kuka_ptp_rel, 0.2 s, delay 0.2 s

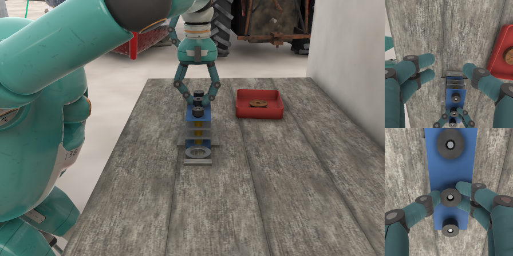R joints 145 45 -90 99 117 -84 78, 448 13 98, 0 0 -100, 100 6 0, 17, tips 0 -17 145, 12 17 146, -12 16 146. L joints 148 84 -83 112 -57 103 64, 419 222 190, -1 0 -100, 100 2 -1, 36, tips 0 27 145, 12 -26 146, -12 -26 146. Torso joints 342. Base. Camera 476 -784 385, -5 91 -42, 100 4 -2

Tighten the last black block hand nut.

R: PTP_REL {A1 3.52, A2 -0.77, A3 -4.61, A4 -0.34, A5 2.72, A6 2.79, A7 23.77}
R: GRIP(1.7)
L: GRIP(35.8)
